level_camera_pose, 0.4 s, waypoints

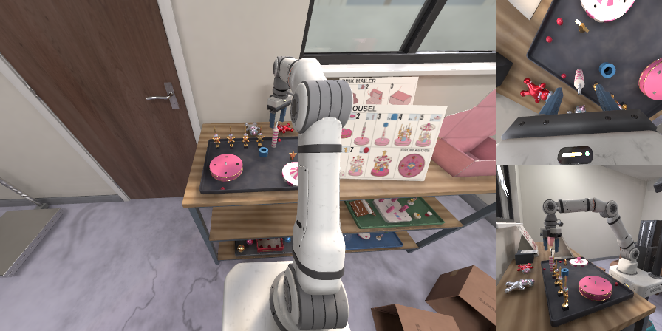R 133 400 684, 0 100 -1, -70 0 -71, 65. Base. Camera 547, 0 71 71, 100 0 0
R533600421500600499430500429065 B500500500

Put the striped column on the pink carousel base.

R533606421
